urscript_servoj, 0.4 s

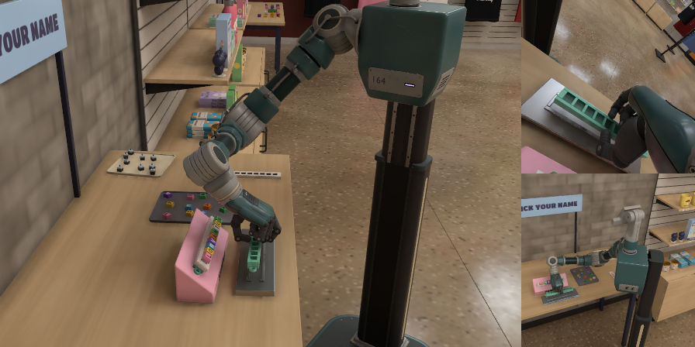R joints 36 29 -36 81 79 -101 -91, 477 -120 49, -1 -1 -100, -54 84 0, 10, tips 18 29 107, 18 64 108, 6 45 63, -10 42 56, -22 41 51. Torso joints 775. Base. Camera 1329 455 678, -76 -51 -41, -56 83 2
servoj([0.6243, 0.5104, -0.6220, 1.4122, 1.3772, -1.7565, -1.5915])
rq_move(228)
set_thumb([0.018, 0.029, 0.107])
set_index([0.018, 0.064, 0.108])
set_middle([0.006, 0.045, 0.063])
set_ring([-0.010, 0.042, 0.056])
set_little([-0.022, 0.041, 0.051])
set_torso([0.775])
set_base([0.000, 0.000, 0.0000])

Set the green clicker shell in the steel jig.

servoj([0.6200, 0.5071, -0.6307, 1.4049, 1.3630, -1.7446, -1.6006])
rq_move(255)
set_thumb([0.019, 0.040, 0.102])
set_index([0.019, 0.053, 0.103])
set_ring([-0.011, 0.042, 0.057])
set_little([-0.021, 0.040, 0.052])
set_base([0.000, 0.000, 0.0002])
